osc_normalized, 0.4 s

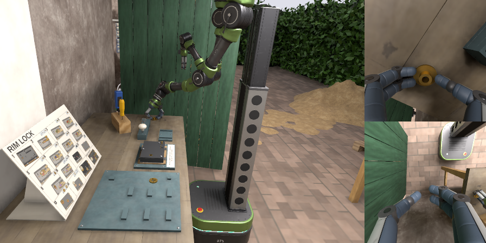R 325 -470 303, -1 0 -100, -8 100 0, 16, tips 0 -17 146, 12 16 147, -12 16 146. L 509 -77 -9, 3 1 -100, 84 54 3, 32, tips 0 26 129, 12 -24 130, -12 -24 130. Base. Camera 339 1507 616, -2 -93 -37, -100 -1 6

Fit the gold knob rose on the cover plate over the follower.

[0.000, 0.000, 0.000, 0.000, 0.000, 0.000, 0.75, 0.000, 0.000, 0.000, 0.000, 0.000, 0.000, 0.000, 0.000, 0.000, -0.001, -0.003, 0.013, 0.000, 0.000, 0.000, 0.76, 0.000, -0.012, -0.010, 0.000, 0.007, -0.005, 0.000, 0.008, -0.005, 0.000, 0.000, 0.000]
